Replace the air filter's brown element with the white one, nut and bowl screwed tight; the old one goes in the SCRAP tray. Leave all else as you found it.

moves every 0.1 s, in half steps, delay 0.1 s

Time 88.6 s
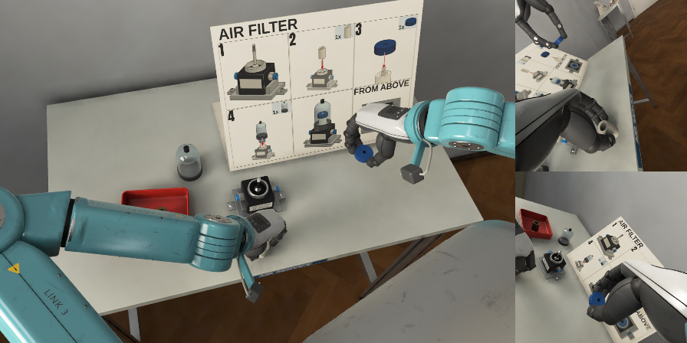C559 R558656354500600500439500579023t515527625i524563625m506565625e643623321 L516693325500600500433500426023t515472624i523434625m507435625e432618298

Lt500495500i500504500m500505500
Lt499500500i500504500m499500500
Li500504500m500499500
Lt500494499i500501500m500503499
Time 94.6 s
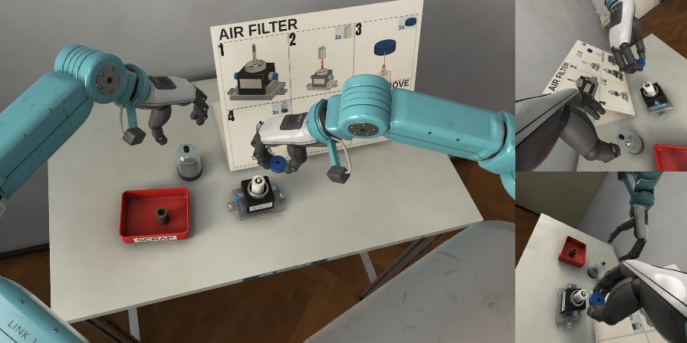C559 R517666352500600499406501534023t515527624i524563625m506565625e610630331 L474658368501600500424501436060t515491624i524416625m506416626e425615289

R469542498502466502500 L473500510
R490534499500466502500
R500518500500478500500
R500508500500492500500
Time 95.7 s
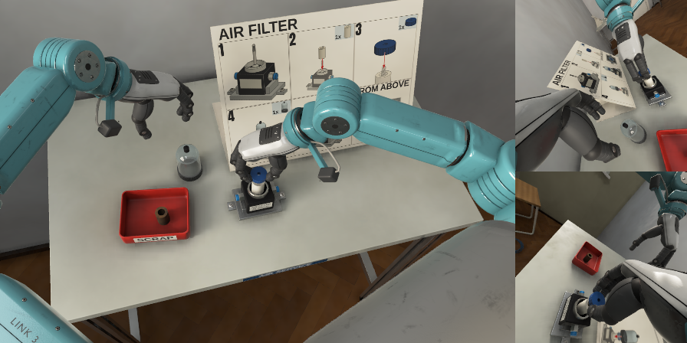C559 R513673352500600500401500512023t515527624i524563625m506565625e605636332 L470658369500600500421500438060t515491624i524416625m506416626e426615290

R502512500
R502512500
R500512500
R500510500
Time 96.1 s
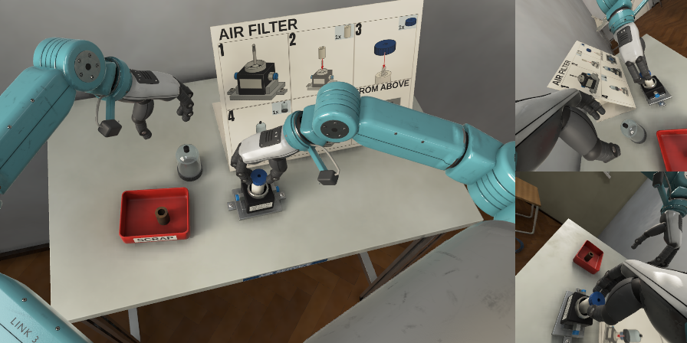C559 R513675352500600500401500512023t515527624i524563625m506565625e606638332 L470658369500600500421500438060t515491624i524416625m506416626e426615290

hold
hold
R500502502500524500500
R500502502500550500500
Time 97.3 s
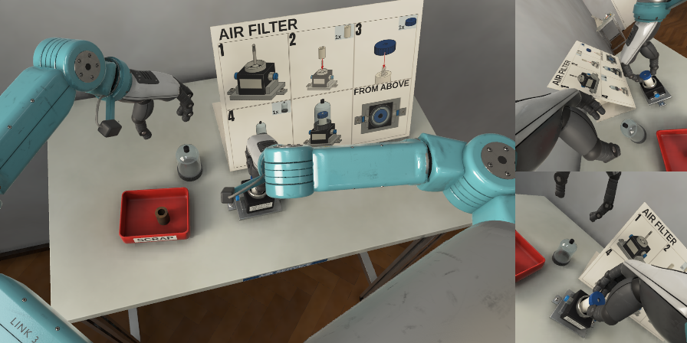C559 R513676352499600499504501600023t516527624i524563625m507565625e586630329 L470658369500600500421500438060t515491624i524416625m506416626e426615290

R502500498502576498500e427468472
R502496498500532498500
R502494498
hold
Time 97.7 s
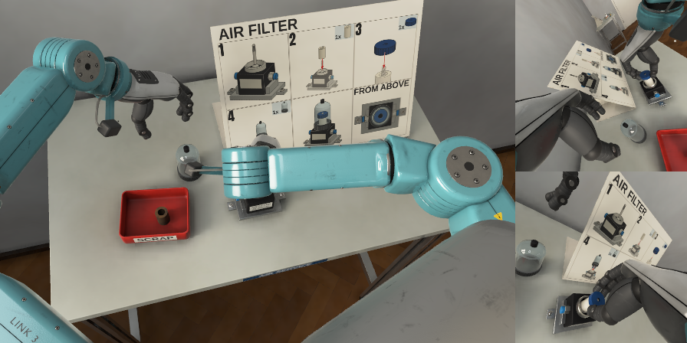C559 R513676352500600500537500593023t516527624i524563625m507565625e577625325 L470658369500600500421500438060t515491624i524416625m506416626e426616290

R500496498500500500500
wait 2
R501502504t500512497i499494498m500494498
R499506510500498500500t500502500i500499500m500499500 L500500500
R488506526500484500500t500499500i500501500m500501500
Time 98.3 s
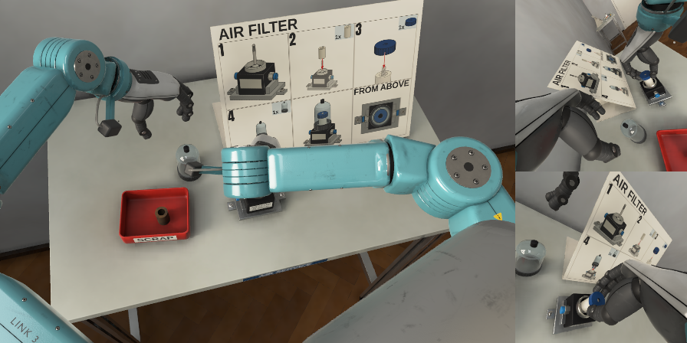C559 R513676353500600500537500593024t515525625i524563625m507565625e577626325 L470658369500600500421500438060t515491624i524416625m506416626e426615290

R478506544500468500500i500503500m500502500
R488504554500462500500t501501499i500504500m500503500
R507502551500460500500t500502499i500504500m500504500
R525500533500460500500t499497499i500508500m500507500
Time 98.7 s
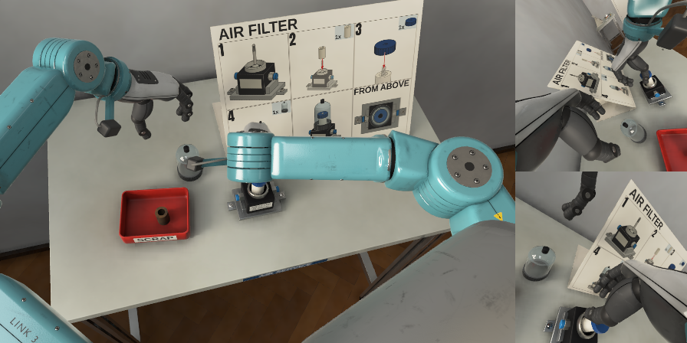C559 R510677362500600500513500599030t518522625i524566625m507568625e580626326 L470658369500600500421500438060t515491624i524416625m506416626e426616290

R536500511500458500500t496496499
R532502483500458500500
R519504461500458500500t493491501m500501500e558494512
R491504451500458500500t496489502
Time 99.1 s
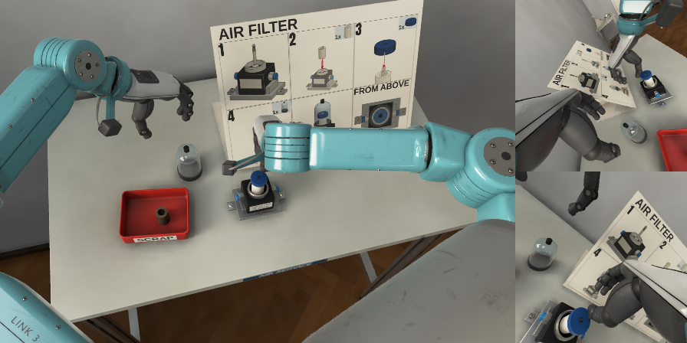C559 R517676361500600500485500599033t513525623i524573625m507574625e594626330 L470658369500600500421500438060t515491624i524416625m506416626e426616290

R467502452500458500500t500489502
R451500471498458500500t503493501
R446500491498460500500t505498501
R458500518500470502500t505502500
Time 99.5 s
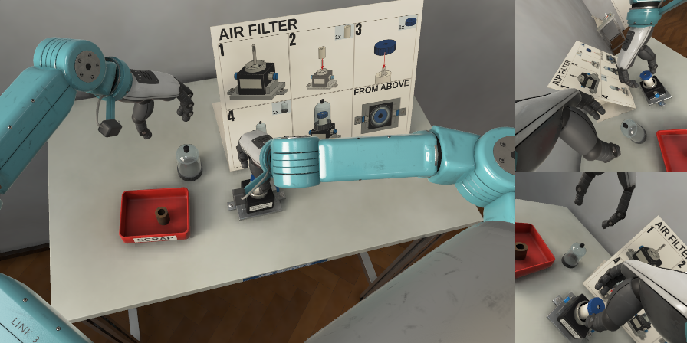C559 R508677355501600500457501590048t512511625i524573625m507574625e593627330 L470658369500600500421500438060t515491624i524416625m506416626e426616290

R475502536500482502500t505506500
R502502544t502509500
R526500539500498500500t498510499
R543500520t494508499e541496506
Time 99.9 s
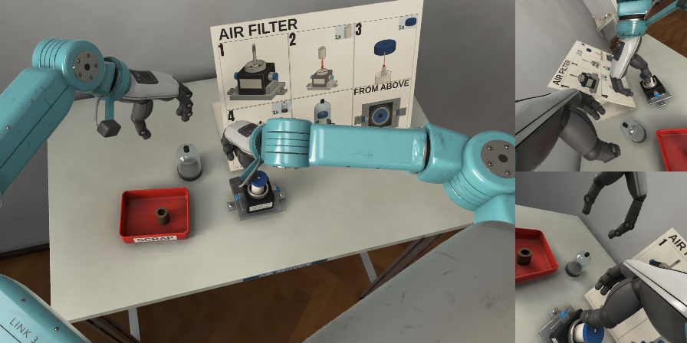C559 R506677361500600500450500586039t523520625i524573625m507574625e592629330 L470658369500600500421500438060t515491624i524416625m506416626e426616290

R550502499t491502499e549494507
R539504474t491496500e541494504
R518506457t494491501
R489504453t498489502
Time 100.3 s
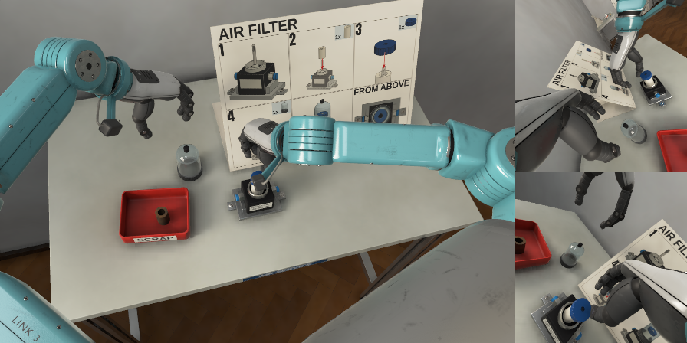C559 R514677359500600500450500586032t510527623i524573625m507574625e600627331 L470658369500600500421500438060t515491624i524416625m506416626e426615290

R470502462t503490502
R455500484t508494502
R455500508t510500501 L498500500
R470500531t508506500
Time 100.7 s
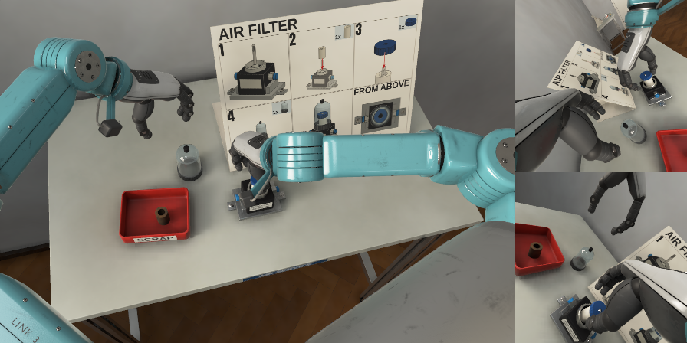C559 R507677355500600499449501586048t514510625i524573625m507574625e593628330 L470658369500600500421500438060t515491624i524416625m506416626e426615290

R492500544t504509500
R518500542t501510499
R536502529t497508499
R548502507t493504499e546496508
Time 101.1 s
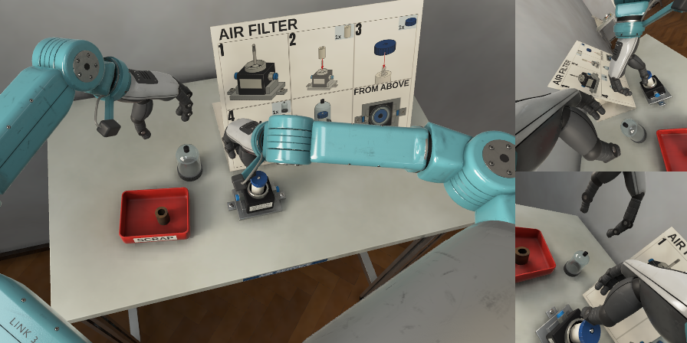C559 R508677362500600500450500586034t523524624i524573625m507574625e593629330 L470658369500600500421500438060t515491624i524416625m506416626e426615290

R544504482t492498500e547492505
R527504462t493493501
R503504451500498500500t497489502
R478504457t501489502
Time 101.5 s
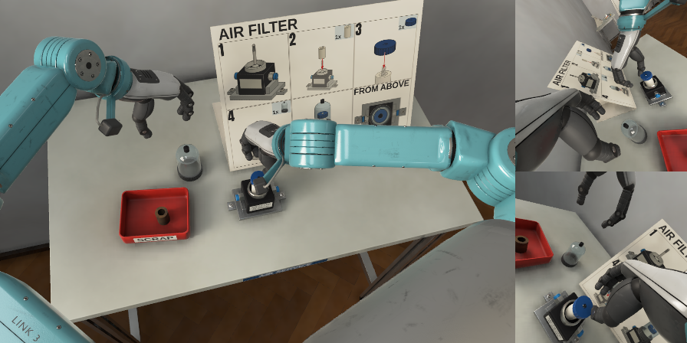C559 R514677358500600500450500586034t509525623i524573625m507574625e600628331 L470658369500600500421500438060t515491624i524416625m506416626e426615290

R458502472t505491502
R453500497t509497501
R461500522t509504501
R483502539t506508500
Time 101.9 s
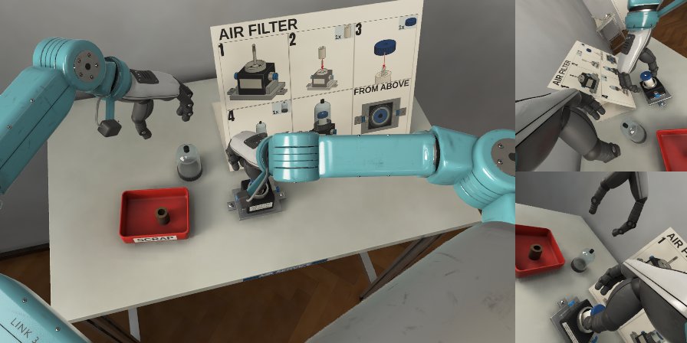C559 R506677356500600500449500586048t516510625i524573625m507574625e592628330 L470658369500600500421500438060t515491624i524416625m506416626e426615290

R504502544t502510500
R527500535500496500500t499509499
R543502518500488500500t495506499e548496507
R543504490500476500500t492501499
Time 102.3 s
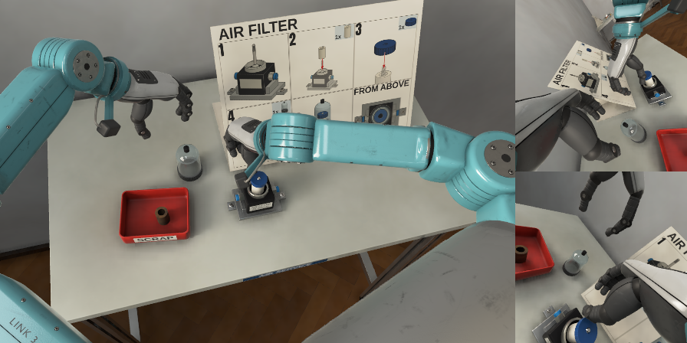C559 R509677363500600500446500584031t522527624i524573625m507574625e595629331 L470658369500600500421500438060t515491624i524416625m506416626e426615290

R531504463500466500500t492494500
R506504445500460500500t495490501
R482504442500458500500t499488502
R459502453498458500500t504490502
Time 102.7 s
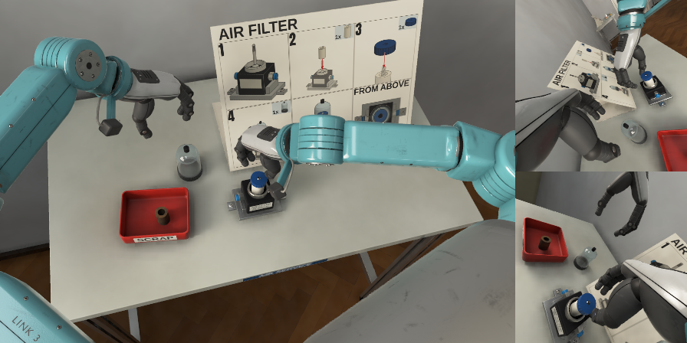C559 R512677355500600501426500568040t506519623i524573625m507574625e603630331 L470658369500600500421500438060t515491624i524416625m506416626e426615290

R446502473498458500500t509497501
R448502501500460500500t509504501
R463502525500460500500t506509500
R491500536500460500500t501510500
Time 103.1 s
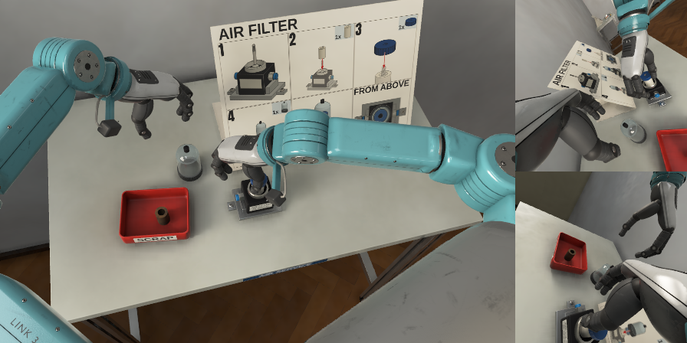C559 R502677353501600500410501544046t521513625i524573625m507574625e595633331 L470658369500600500421500438060t515491624i524416625m506416626e426615290

R517500536500458502500t497509499
R541504520500458500500t494503499
R554504498500462500500t493497500
R552504470500476500500t494490501e553506507
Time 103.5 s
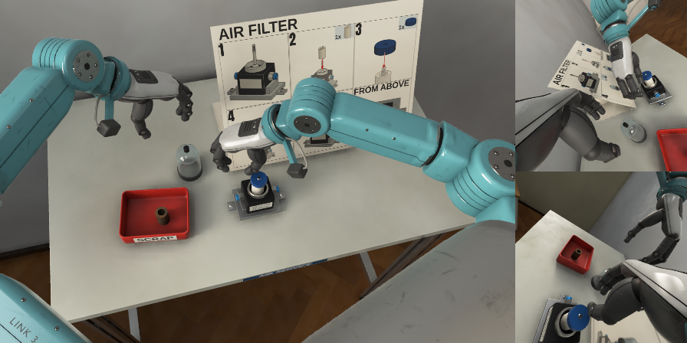C559 R507677358500600500401500517028t514531622i524573625m507574625e598636331 L470658369500600500421500438060t515491624i524416625m506416626e426615290

R542500456t499487502
R525498462t503488502
Rt504494501
R502502498t502500500
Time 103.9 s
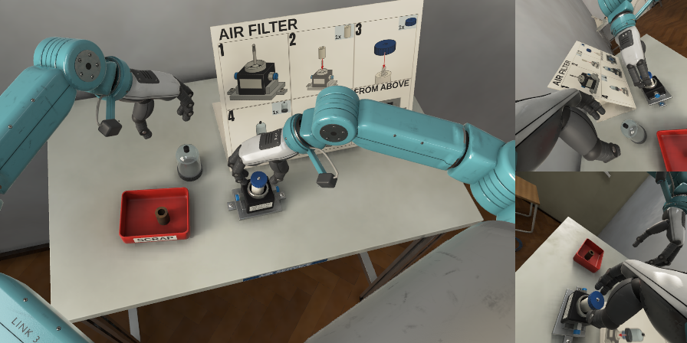C559 R513677352500600501401500513041t514517624i524573625m507574625e606636332 L470658369500600500421500438060t515491624i524416625m506416626e426616290

Rt501503500
Rt501503500
hold
Rt500503500i500498500m500497500
Rt500505500i500496500m500495500
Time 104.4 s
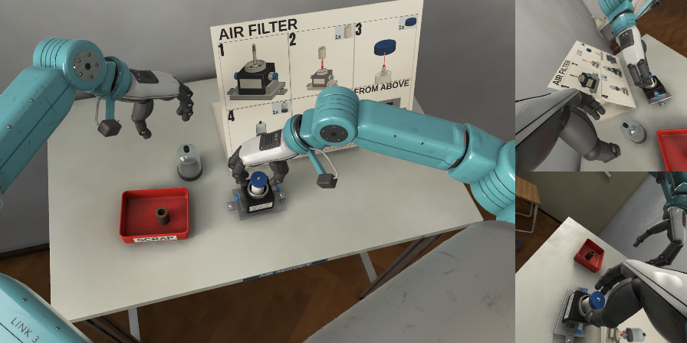C559 R513677352500600500401500513038t515520624i524573625m507573625e606636332 L470658369500600500421500438060t515491624i524416625m506416626e426616290

Rt500505500m500495500
Rt500505500i500496500m500495500
Rt500504500i500496500m500495500
Rt500499500i500496500m500495500
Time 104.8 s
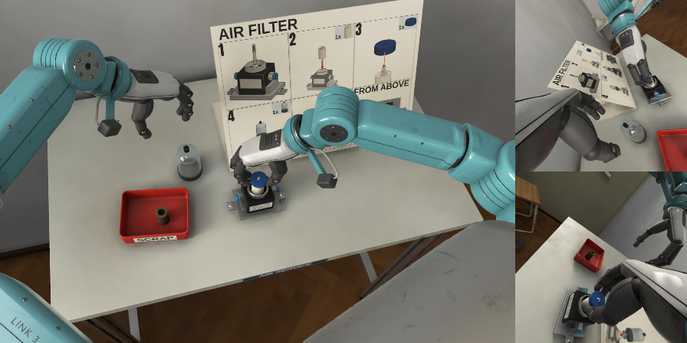C559 R513677352500600500401500513027t515525625i524568625m507567626e606636332 L470658369500600500421500438060t515491624i524416625m506416626e426616290

Rt500499500i500496501m500500499
Ri500496500m500500499
Ri500495500
Rt500506499i499497499m500497499
Rt501514497i499493498m499493498
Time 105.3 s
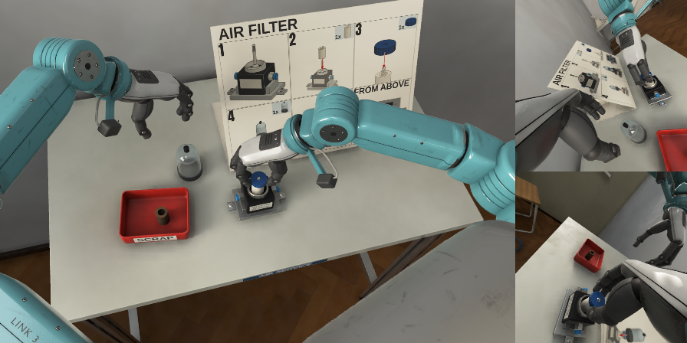C559 R513677352500600500401500513026t515525625i524564626m507567625e606636332 L470658369500600500421500438060t515491624i524416625m506416626e426616290

Rt502522493i498489496m499489496
R500500500500504500500t502520494
R500498500500524500500t501517495i498491497m500492497
R500498500500548500500
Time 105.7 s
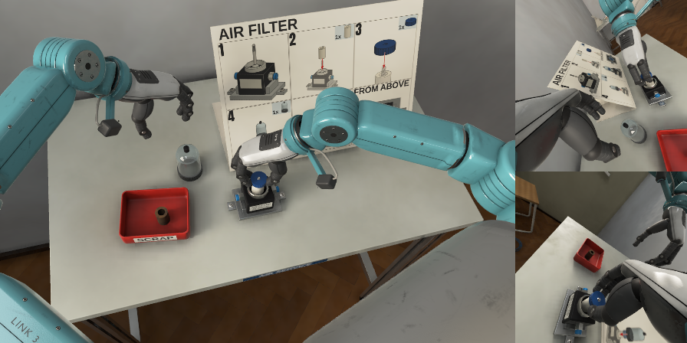C559 R513677352500600500402500519023t514527624i524563625m506565625e607636332 L470658369500600500421500438060t515491624i524416625m506416626e426616290

R500498502500560500500
R500498502500564500500t505518495i499491497m500491497
R502500502500564500500t506521494i498489497m499489496
R502498502500564500500t507523492i498488496m499488495e477474497
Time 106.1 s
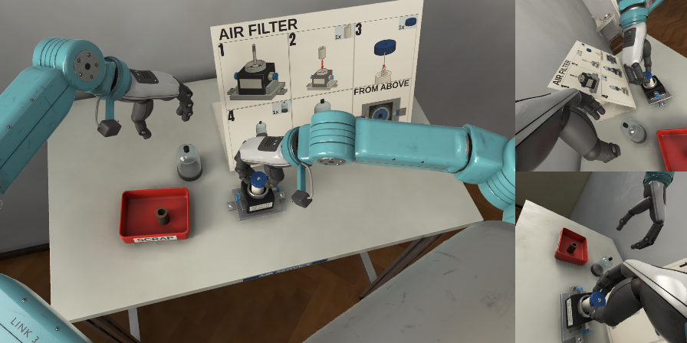C559 R513677352500600500419500559022t511527624i525563625m507566625e606631332 L470658369500600500421500438060t515491624i524416625m506416626e426616290

R502500502500564500500t508524492m499487495
R502500502500562500500
R502498502500548500500
R502498502500534498500
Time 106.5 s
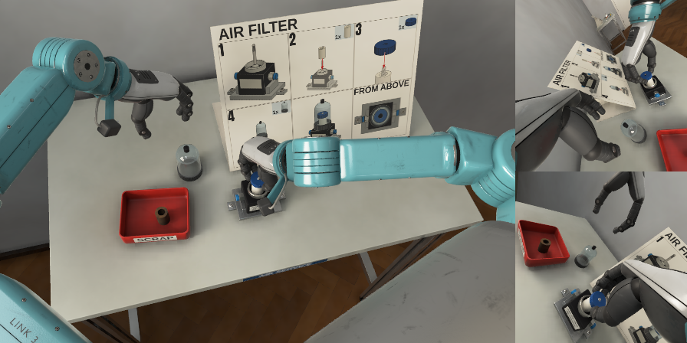C559 R513677352499600500449500586021t509528623i525562625m506566625e600628331 L470658369500600500421500438060t515491624i524416625m506416626e426615290

R500500500500494500500t512524492m499486494
hold
Rt514524492
hold
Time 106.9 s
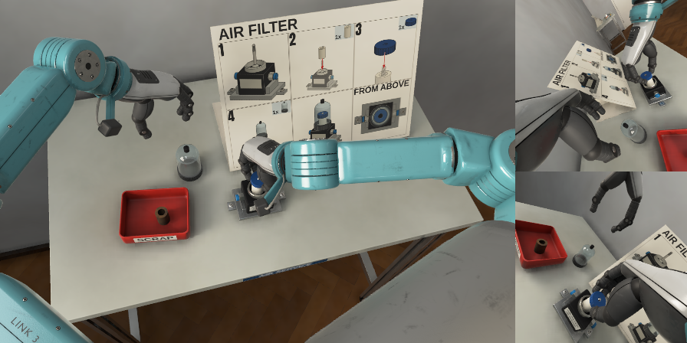C559 R513677352499600500447499585022t510528624i525562625m506566625e600629331 L470658369500600500421500438060t515491624i524416625m506416626e426615290

hold
Rt509518495i497492497m500491496 L514516500
R500498500t503505499i499497499m500497499 L526534500
Rt500499500i500501500m500501500 L533550501
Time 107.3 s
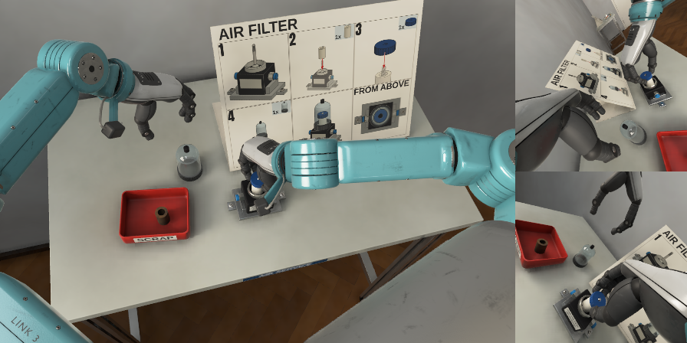C559 R513677352499600500446499584023t510527624i525563625m506566625e601629331 L473661369500600500421500438060t515491624i524416625m506416626e426616290

Rt500499500i500501500m500501500 L531556502
R502498500t501498500i500502500m500502500 L522550501
R502496500500500500500t501498500i500502500m500502500 L512540500
R500482500500498500500t502494500i500508500m500506500 L506522501
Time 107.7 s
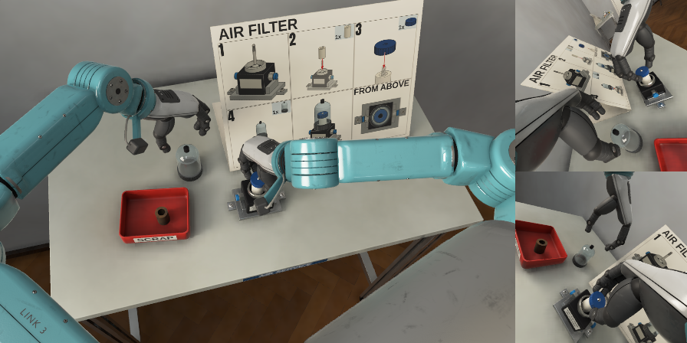C559 R513677352499600500447499585028t510524624i525566625m506569625e601628331 L477672370500600500421500438060t515491624i524416625m506416626e427619292

R500462500500496500500t503492500i500513500m500508500 L502508500
R504434499500496500500t503494500i499510500m500506500
R512414498500496500500t503497500i499504500e509448493
R532412495i499500500
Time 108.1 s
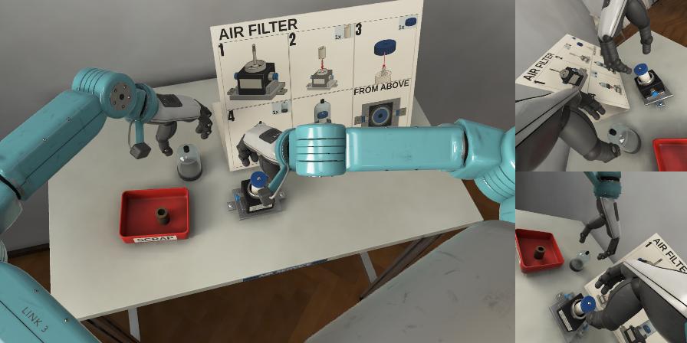C559 R514664352499600500444499583044t514517624i525577625m506576625e602622330 L478673369500600500421500438060t515491624i524416625m506416626e427619293

R556420494500496500500
R579448491
R594472491498496498500
R602490490498496498500
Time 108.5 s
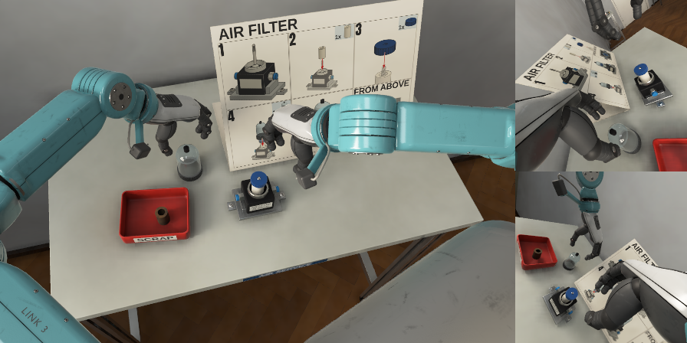C559 R529652350499600500442499582045t515517624i524576625m506576625e616617329 L478673369500600500421500438060t515491624i524416625m506416626e427619293

R606498489500496498500
R603502487500496498500e601508471
R595502488498496498500
R578500491498496500500
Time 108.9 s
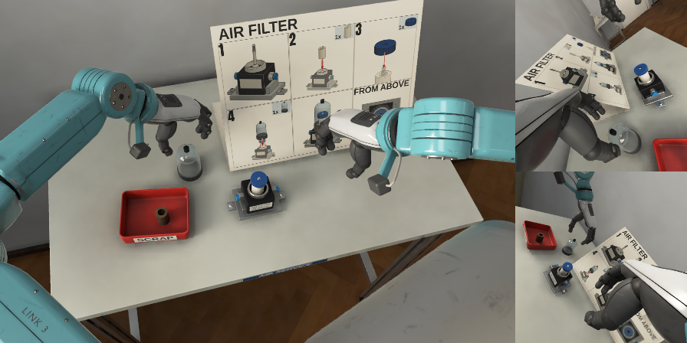C559 R550652348500600500440500580045t515517624i524576625m506576625e637619323 L478673369500600500421500438060t515491624i524416625m506416626e427619293

R558500494498496500500
R530502496
R510502501500500498500
hold
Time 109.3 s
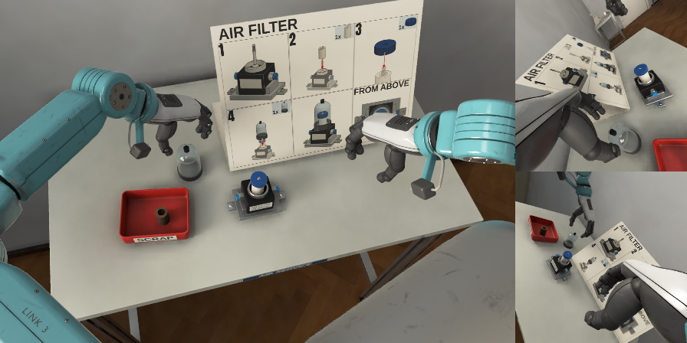C559 R558652347500600500439500579045t515517624i524576625m506576625e645621320 L478673369500600500421500438060t515491624i524416625m506416626e427619293

hold
hold
L500522498
L497544496e500502502
L498554498e502498502
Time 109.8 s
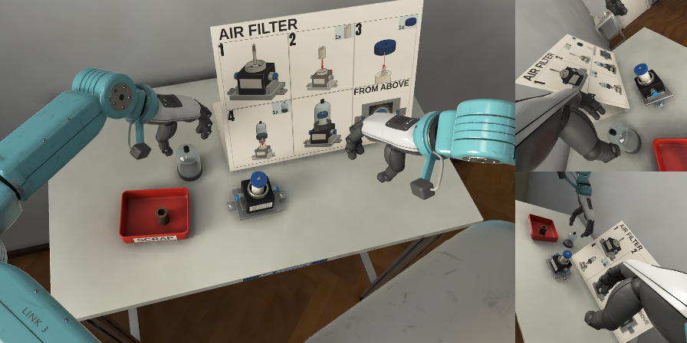C559 R558652347500600500439500579045t515517624i524576625m506576625e644621320 L478676369500600500421500438060t515491624i524416625m506416626e427620293

L500546500
L500538498
L498526500
L498512500
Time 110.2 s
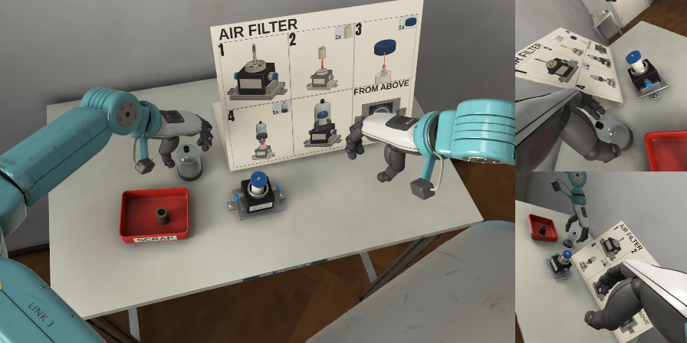C559 R558652347500600500439500579045t515517624i524576625m506576625e644621320 L477685369500600500421500438060t515491624i524416625m506416626e427621294

L500504500
hold
hold
Lt500493500i500505500m500505500
hold
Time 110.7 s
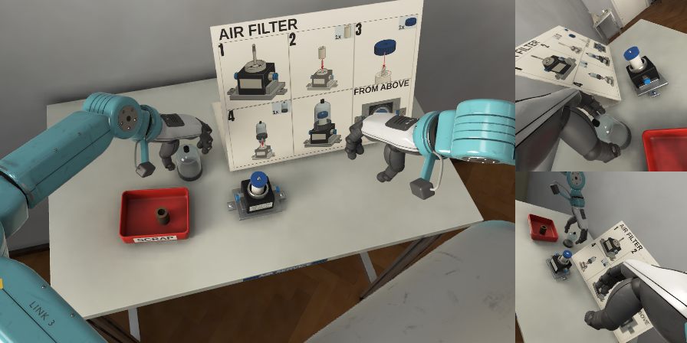C559 R558652347500600500439500579045t515517624i524576625m506576625e644621320 L477686369500600500421500438059t515490624i524416625m506416626e427621294

Li500505500m500505500
Lt500496500i500505500m500505500
Lt500496500i500505500m500505500
Li500505500m500505500
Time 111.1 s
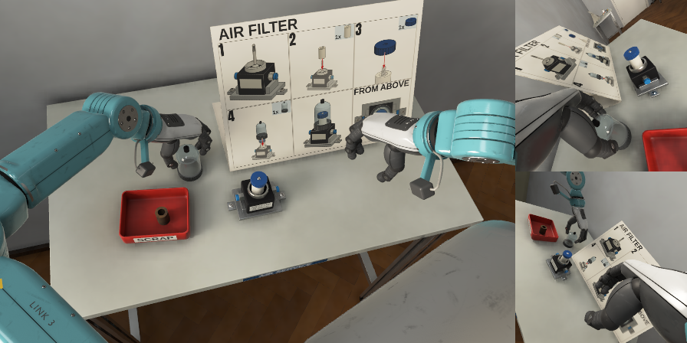C559 R558652347500600500439500579045t515517624i524576625m506576625e644621320 L477686369500600500421500438045t515483624i524423625m506423626e427621294

Lt500501500i500504500m500506500
Lt500496499i500501500m500502499
Lt501486498i500504499m500505498
Lt501476495i499508499m500508497
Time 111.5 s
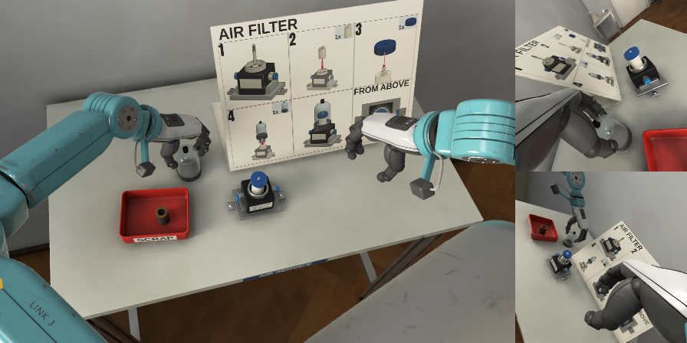C559 R558652347500600500439500579045t515517624i524576625m506576625e644621320 L477686369500600500421500438042t515483624i524426625m506426626e427621294

L500490500500492500500t501476495i499510498m500511497
L500472500500478500500t501477494i499512498m500513496e498468488
L500446500500466500500e503446481
R500498498 L500418500500462500500e505436475
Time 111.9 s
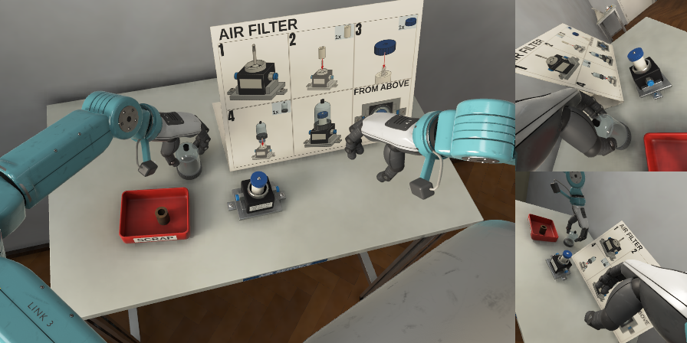C559 R558652347500600500439500579045t515517624i524576625m506576625e644621320 L477682369500600500428500430039t515480624i524426625m506426625e427615292

L504400497500462500500i498512498e506438473
L513394492500462500500e514432474
L534408483500462500500e523430479
L563432471500462500500e538424486
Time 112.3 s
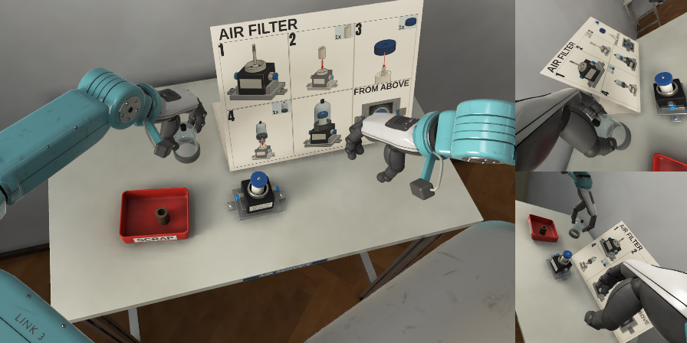C559 R558652347500600500439500579045t515517624i524576625m506576625e644621320 L479662368501600501450501413039t515480624i524426625m506426625e430601286

L585462460498462500500e548430497
L597484456498462500500e548450513
L600498453498462500500e549472529
L600504453500462498500t503477494e551486543
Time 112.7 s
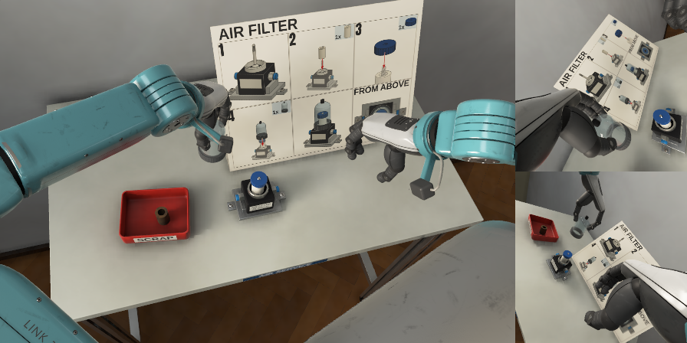C559 R558652347500600500439500579045t515517624i524576625m506576625e644621320 L497654360500600500475500403039t515480624i524426625m506426625e440590288

L585514462500462498500e553494547
L559524473500462498500e544516554
L530526486500470498500e521534548
L511514494e504528528
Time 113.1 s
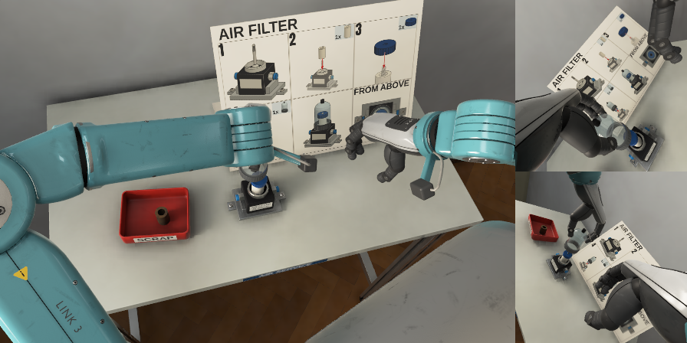C559 R558652347500600500439500579045t515517624i524576625m506576625e644621320 L512658353500600500502500400039t516480624i524426625m506426625e448592299

hold
hold
hold
L498520500e495520511
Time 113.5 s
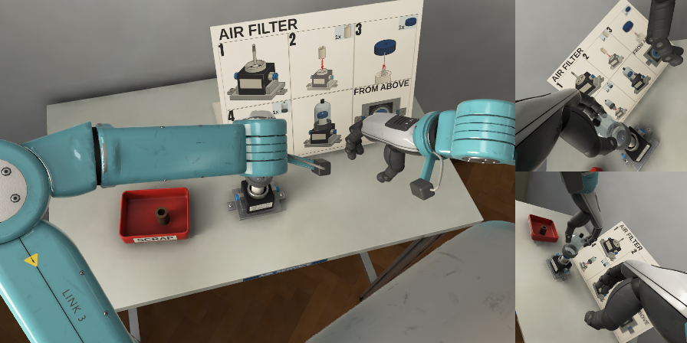C559 R558652347500600500439500579045t515517624i524576625m506576625e644620320 L513659352501600500505500400039t516480624i524426625m506426625e448594300

L498536498e493536519
L500544498e489546524
L500538500e493542521
L500530500e496530515
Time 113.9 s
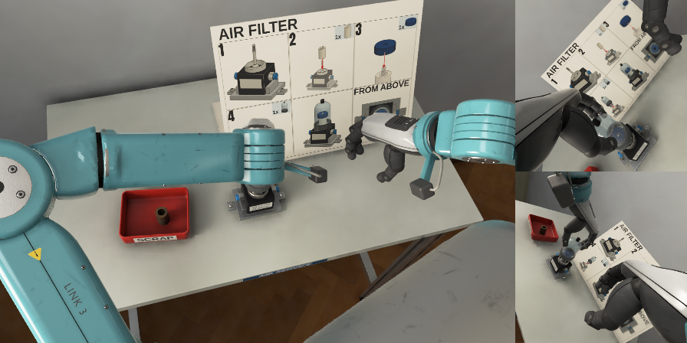C559 R558652347500600500439500579045t515517624i524576625m506576625e644620320 L513666352501600500505500400039t516480624i524426625m506426625e446602304

L500520500e499516508
L500514500t501477494e501506504
L500512500e503504504
Le503506504
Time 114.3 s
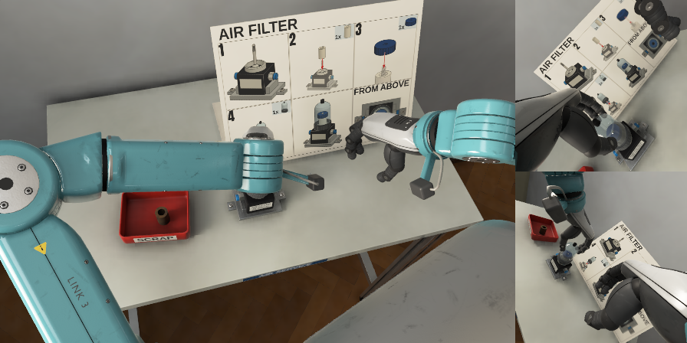C559 R558652347500600500439500579045t515517624i524576625m506576625e644620320 L513670352501600500505500400039t516480624i524426625m506426625e446604305

L500504500
hold
hold
hold
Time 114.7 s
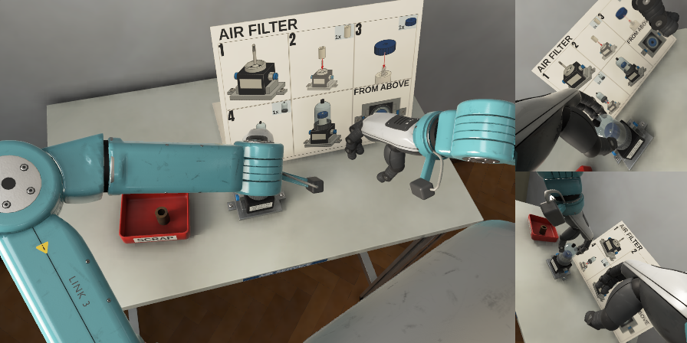C559 R558652347500600500439500579045t515517624i524576625m506576625e644621320 L513671352501600500505500400039t516480624i524426625m506426625e446605305

L500500500500522500500
L500500500500548500500
L498502500500574500500
L498502500500590500500
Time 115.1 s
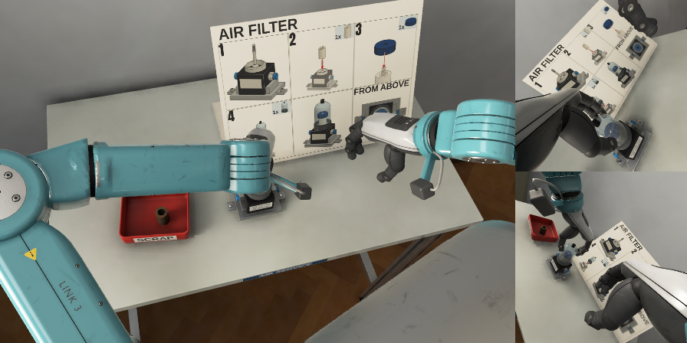C559 R558652347500600500439500579045t515517624i524576625m506576625e644621320 L513671352500600500474500403039t516480624i524426625m506426625e440607302

L498502500500590500500
L498500502500584500500
L498500502500580500500
L498500502500580500500t499477494m500512497
